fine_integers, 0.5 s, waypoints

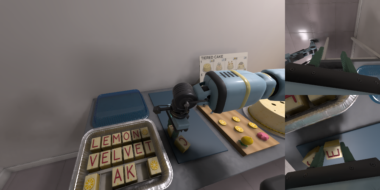R 442 -199 44, 0 0 -100, 100 -3 0, 44. L 354 382 159, 1 -1 -100, 98 -19 1, 50. Base. Head -10 38. Camera 220 -16 454, 77 -14 -62, -18 -98 0
44155,-19896,4442,22534,21853,-13,4398,35364,38200,15884,24197,19901,36,4976,0,0,0,-1824,6690

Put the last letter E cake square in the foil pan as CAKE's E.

43888,-19583,9931,21565,22788,27,4336,35353,38199,15879,24197,19900,37,4977,1,3,0,-1824,6691
